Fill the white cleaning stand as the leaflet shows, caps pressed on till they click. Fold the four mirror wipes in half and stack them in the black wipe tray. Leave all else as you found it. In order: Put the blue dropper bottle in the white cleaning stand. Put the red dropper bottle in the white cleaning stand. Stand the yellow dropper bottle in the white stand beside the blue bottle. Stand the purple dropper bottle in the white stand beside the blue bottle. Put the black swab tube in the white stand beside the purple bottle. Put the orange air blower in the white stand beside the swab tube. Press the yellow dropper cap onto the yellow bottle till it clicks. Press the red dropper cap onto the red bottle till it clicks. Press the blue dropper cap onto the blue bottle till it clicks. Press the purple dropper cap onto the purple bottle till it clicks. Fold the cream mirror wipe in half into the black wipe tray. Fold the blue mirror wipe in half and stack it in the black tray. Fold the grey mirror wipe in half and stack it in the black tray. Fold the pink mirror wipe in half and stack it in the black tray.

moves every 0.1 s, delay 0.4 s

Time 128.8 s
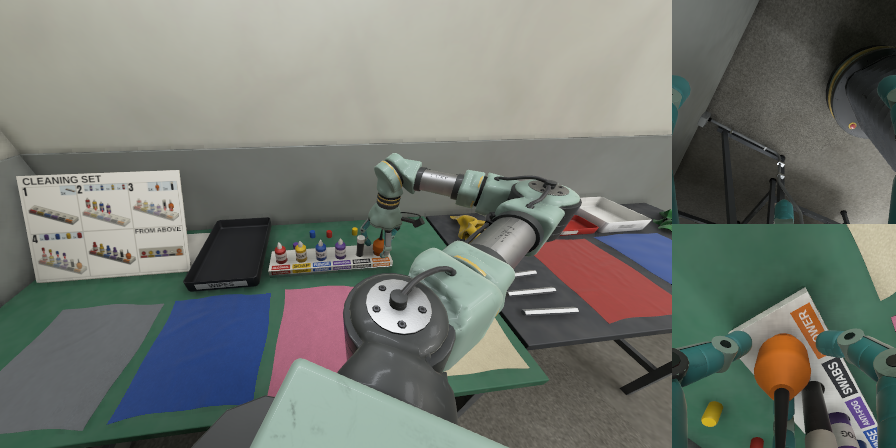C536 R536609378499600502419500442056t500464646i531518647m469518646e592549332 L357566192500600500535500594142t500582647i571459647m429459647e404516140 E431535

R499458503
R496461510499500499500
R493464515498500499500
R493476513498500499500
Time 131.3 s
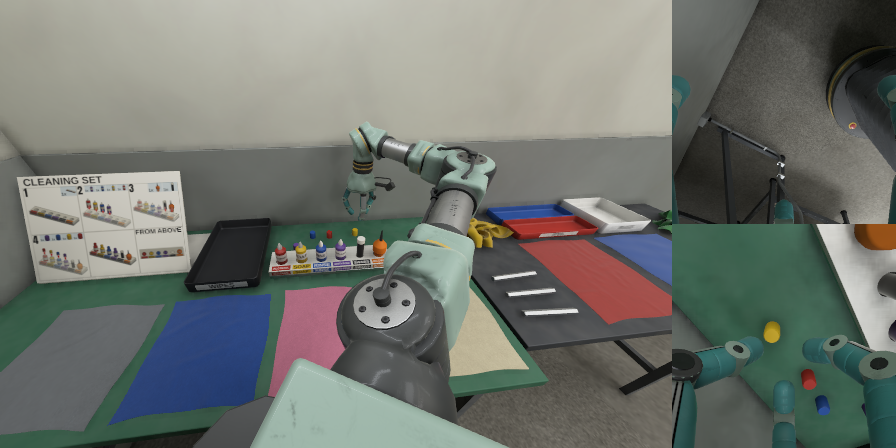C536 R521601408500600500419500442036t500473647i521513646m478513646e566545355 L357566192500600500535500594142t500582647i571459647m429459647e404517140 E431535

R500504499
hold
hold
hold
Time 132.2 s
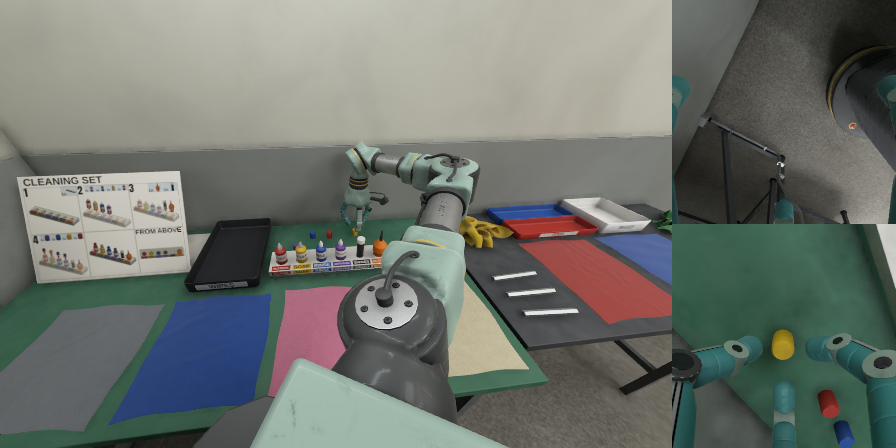C536 R520613411500600500419500442038t500473646i523514646m477513647e564547356 L357566192500600500535500594142t500582647i571459647m429459647e404517140 E431535

R501510499t500503499i495497498m504497499
R501510499t500499501i502502501m496502502
R501509499
R500506499
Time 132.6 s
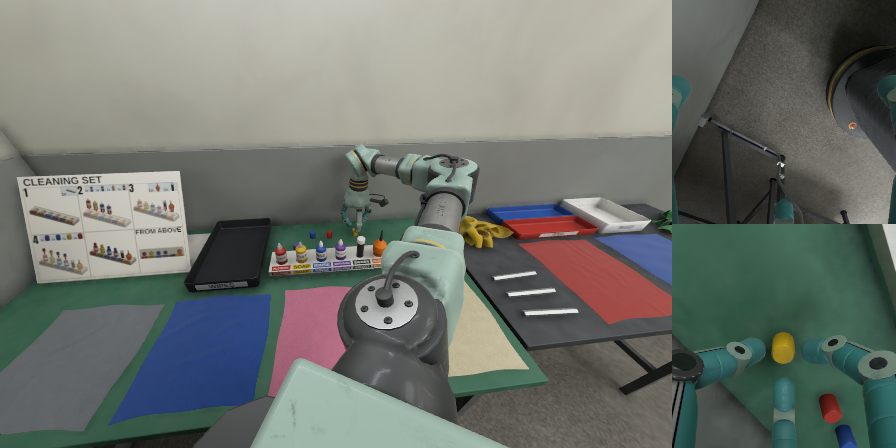C536 R520615411500600500419500442029t500476646i519511645m482510645e564547356 L357566192500600500535500594142t500582647i571459647m429459647e404517140 E431535

R500504499i502501501
hold
R501500499
hold
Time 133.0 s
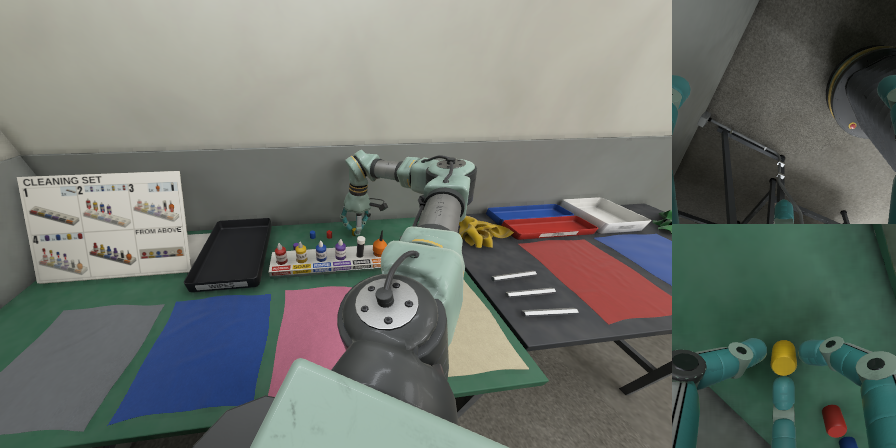C536 R520619411500600500419500442031t500476646i520512646m480511646e563548356 L357566192500600500535500594142t500582647i571459647m429459647e404517140 E431535

hold
hold
Rt500504500i497498500m504498500
Rt500505500i496497500m505498500
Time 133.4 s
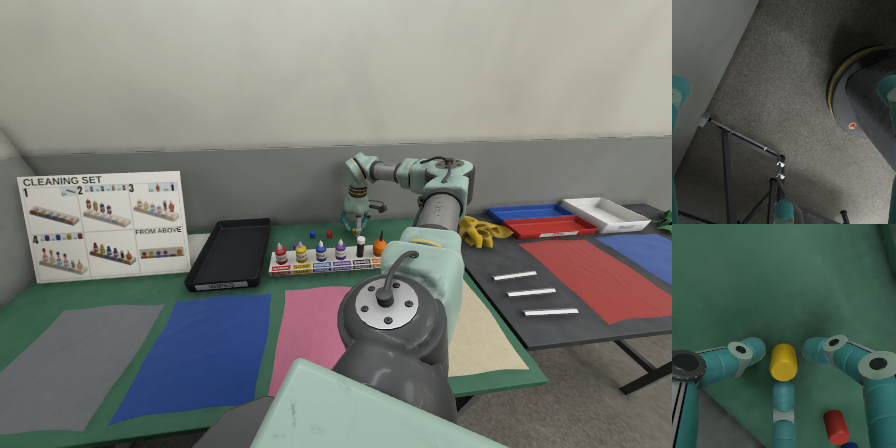C536 R520621411500600500419500442033t500475647i521513647m479512647e563548357 L357566192500600500535500594142t500582647i571459647m429459647e404517140 E431535

Rt500505500i496497500m505497500
Rt500505500i496497500m505497500
Rt500505500i496498500m505497500
Rt500505500i495498500m505497500
Rt500505500i495498500m505497500
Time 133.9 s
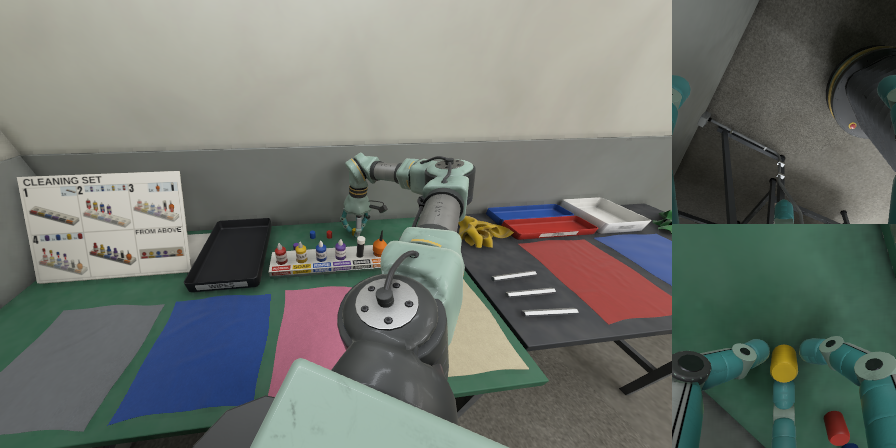C536 R520621411500600500419500442025t500480647i518510647m483510647e563548357 L357566192500600500535500594142t500582647i571459647m429459647e404517140 E431535

Rt500504498i495497497m506497497
Rt500511494i486492491m515491490
Rt500517489i478487484m523487483
Rt500519489i477487484m524486483
R500498499t500518490m523487484
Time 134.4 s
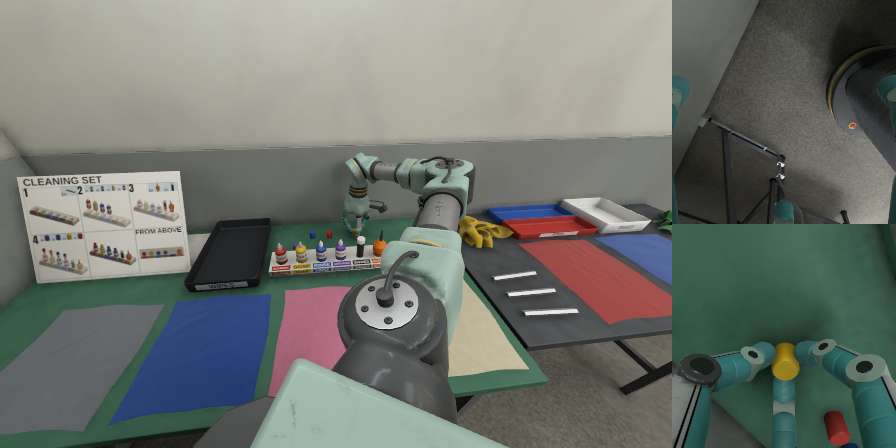C536 R520620411500600500419500442017t500484648i515509648m486508648e563548357 L357566192500600500535500594142t500582647i571459647m429459647e404517140 E431535

Rm523488485
Ri478486485
Rm524490485
hold
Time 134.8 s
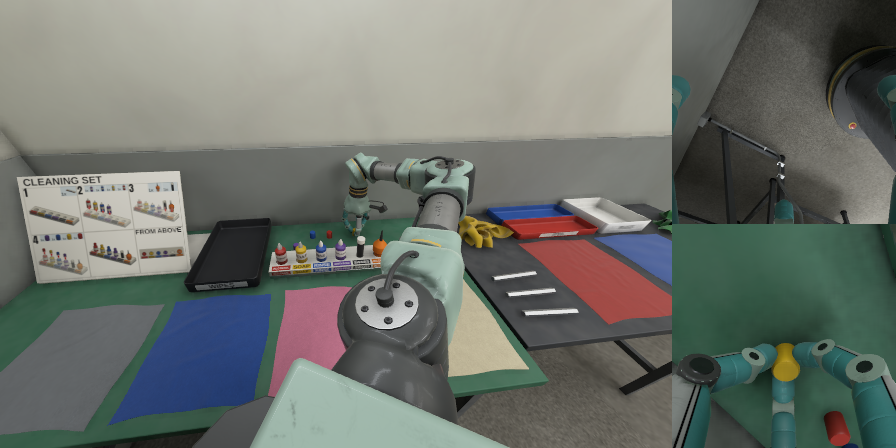C536 R520621411500600500419500442014t500486646i514508646m487506646e563548357 L357566192500600500535500594142t500582647i571459647m429459647e404517140 E431535

R501497499
R500490498
R500482497500500501500e502500499
R498472496500500502500e504498497
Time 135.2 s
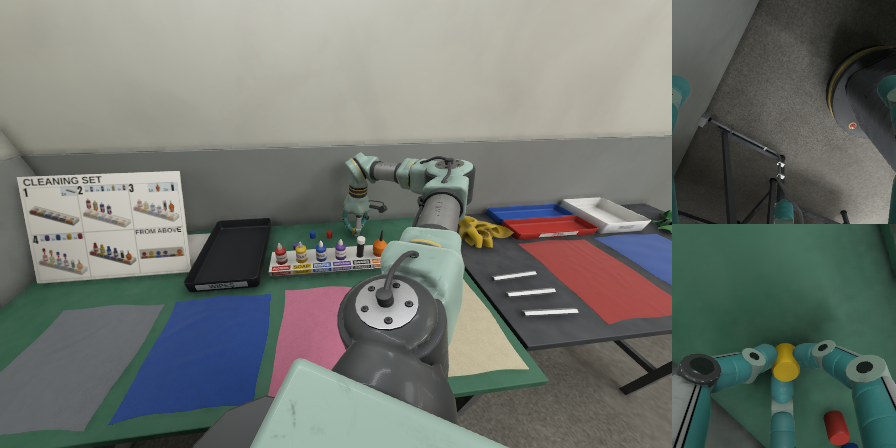C536 R520620411500600500419500442014t500486646i513508646m487506646e563548357 L357566192500600500535500594142t500582647i571459647m429459647e404517140 E431535

R495466493e504497497
R489464490t500517491i478485485e501497499
R483465486500500501500
R474468482
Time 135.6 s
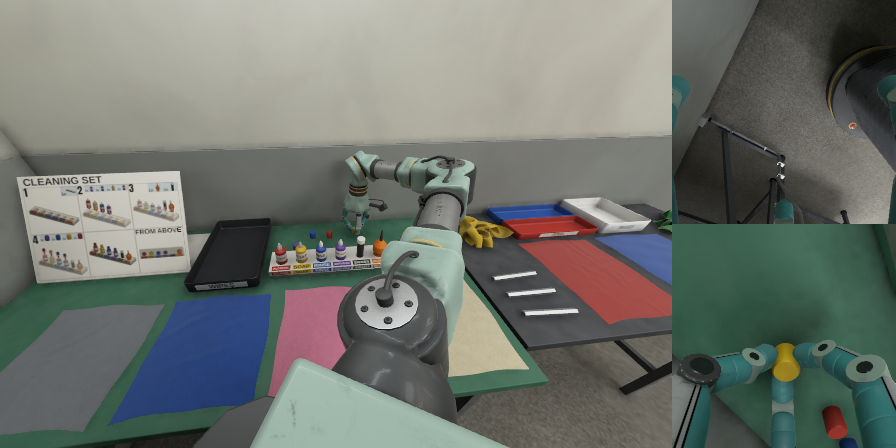C536 R520617411499600500419499442014t500486646i514508646m487506646e564548356 L357566192500600500535500594142t500582647i571459647m429459647e404517140 E431535

R467470478m524491485
R460473474
R457475471
R455479469
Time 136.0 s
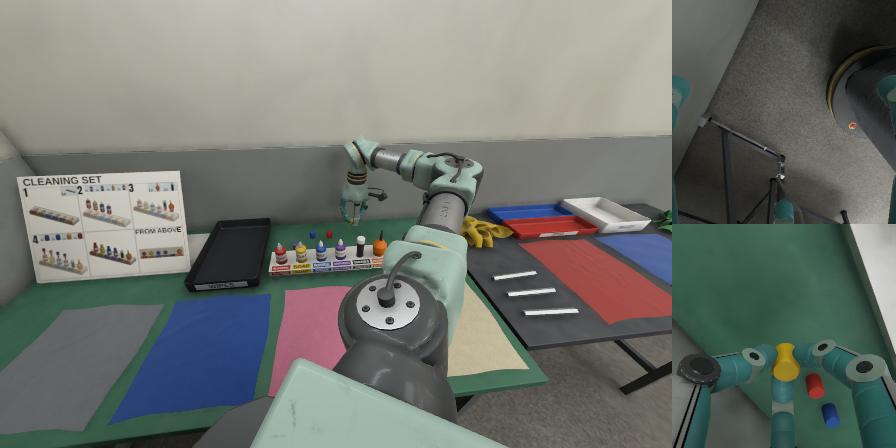C536 R515605408497600500419498442014t500486646i514508646m487506646e565546356 L357566192500600500535500594142t500582647i571459647m429459647e404517140 E431535

R456482467
R459487466
R462491464
R466495460
